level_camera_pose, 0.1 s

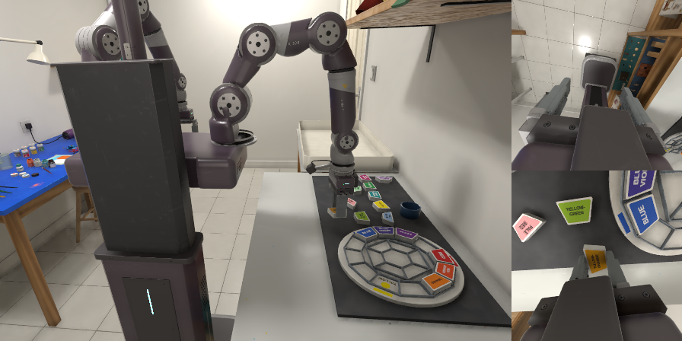R 237 457 775, 0 100 0, 2 0 -100, 36. L -297 319 1101, 0 100 0, 99 0 -11, 94. Base. Camera 1342, -1 38 92, 100 4 0
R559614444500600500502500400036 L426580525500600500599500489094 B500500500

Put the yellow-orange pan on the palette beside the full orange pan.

R561610439500600499480499402026
